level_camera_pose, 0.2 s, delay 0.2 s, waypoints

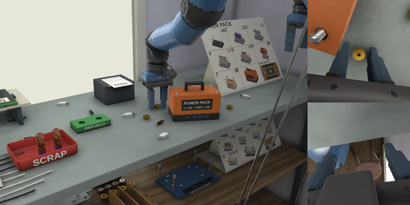R 541 228 1190, 0 100 0, 80 0 60, 94. L 13 403 1031, 0 100 -1, -94 0 -34, 34. Base. Camera 417, 0 36 93, 100 0 0
R635557547500600500580500560094 L503601508500600499406500466034 B500500500

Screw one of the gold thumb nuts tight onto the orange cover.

L503601508499600500406499466012
